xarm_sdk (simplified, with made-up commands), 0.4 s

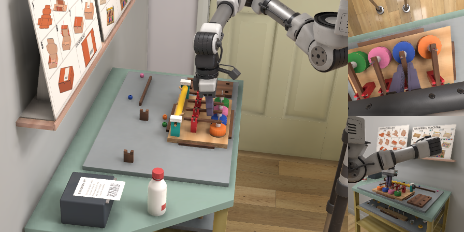R 560 175 75, -12 -3 -99, -18 98 0, 9. Base. Camera 226 1707 953, 24 -83 -50, -95 -31 4
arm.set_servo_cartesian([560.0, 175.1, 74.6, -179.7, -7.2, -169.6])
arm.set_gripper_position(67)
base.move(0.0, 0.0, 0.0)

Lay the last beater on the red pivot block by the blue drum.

arm.set_servo_cartesian([560.0, 174.8, 74.5, -179.7, -7.2, -170.1])
arm.set_gripper_position(183)
